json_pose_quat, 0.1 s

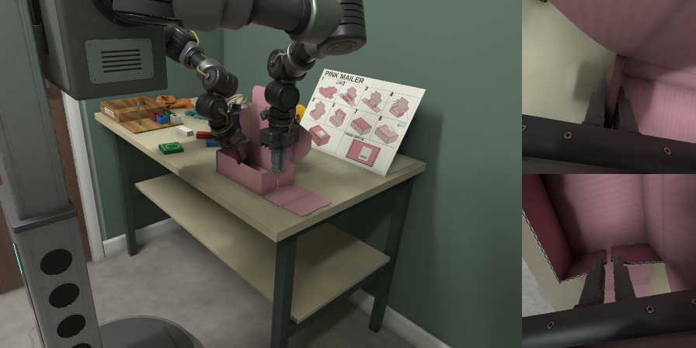R 477 -128 72, 1 0 -100, 100 5 1, 13. L 495 76 38, 54 2 -84, 4 -100 0, 11. Base. Camera -216 -874 521, 58 69 -42, 77 -63 3
{"right": {"position": [0.477, -0.128, 0.072], "rotation": [0.003, 0.688, 0.726, 0.004], "gripper": 0.013}, "left": {"position": [0.495, 0.076, 0.038], "rotation": [0.004, -0.960, -0.022, -0.280], "gripper": 0.011}, "base": [0.000, 0.000, 0.000]}

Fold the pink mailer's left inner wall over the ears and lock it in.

{"right": {"position": [0.476, -0.130, 0.065], "rotation": [-0.001, 0.688, 0.726, 0.000], "gripper": 0.014}, "left": {"position": [0.496, 0.076, 0.020], "rotation": [0.005, -0.961, -0.021, -0.275], "gripper": 0.008}}
